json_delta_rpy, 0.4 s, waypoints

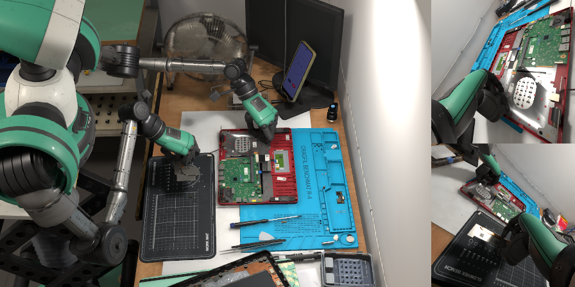R 325 103 69, 0 1 -100, 100 -3 0, 0, tips 17 36 106, 19 54 109, 7 45 63, -10 42 56, -22 42 51. L 540 238 7, 1 0 -100, -67 75 -1, 2, tips 17 -35 106, 18 -59 108, 6 -44 74, -10 -40 66, -22 -39 60. Base. Camera 446 -1099 1246, -2 73 -68, 100 -3 -6

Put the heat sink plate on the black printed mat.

{"right": {"position": {"x": -45.3, "y": 5.0, "z": -7.2}, "rotation": {"roll": -0.1, "pitch": 0.6, "yaw": -0.3}, "thumb": {"thumb_x": 0.5, "thumb_y": 7.9, "thumb_z": -4.2}, "index": {"index_x": 1.9, "index_y": -7.2, "index_z": -5.1}, "middle": {"middle_x": 0.0, "middle_y": 0.0, "middle_z": -0.1}, "ring": {"ring_x": -0.2, "ring_y": 0.2, "ring_z": -0.1}, "little": {"little_x": 0.7, "little_y": -0.8, "little_z": 0.5}}, "left": {"position": {"x": -0.7, "y": 0.3, "z": -4.8}, "rotation": {"roll": 0.3, "pitch": 0.4, "yaw": 0.0}, "grip": 0.03, "thumb": {"thumb_x": 0.1, "thumb_y": 0.1, "thumb_z": 0.0}, "index": {"index_x": -1.0, "index_y": -2.1, "index_z": 3.0}, "middle": {"middle_x": -0.1, "middle_y": 0.3, "middle_z": -0.3}, "ring": {"ring_x": 0.0, "ring_y": 0.0, "ring_z": 0.1}, "little": {"little_x": 0.2, "little_y": 0.0, "little_z": 0.1}}}
